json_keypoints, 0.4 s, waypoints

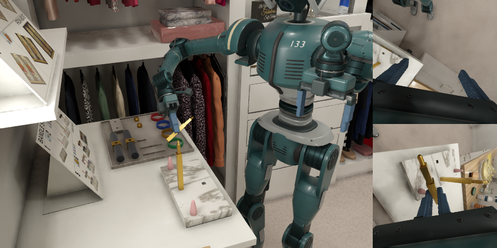R 419 -204 160, 26 66 -70, 27 65 71, 12. L 308 267 335, 0 0 -100, 0 100 0, 110. Base. Camera 1034 617 710, -56 -69 -46, -77 64 -4
{"right": {"points": [388.3, -283.7, 244.2, 414.7, -214.6, 148.4, 423.2, -193.8, 171.1]}, "left": {"points": [308.1, 266.7, 455.4, 308.0, 331.6, 335.4, 308.2, 201.6, 335.4]}, "base": [0.0, 0.0, 0.000]}

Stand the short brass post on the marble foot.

{"right": {"points": [392.1, -242.2, 227.4, 418.3, -160.8, 142.7, 431.2, -153.1, 156.4]}}
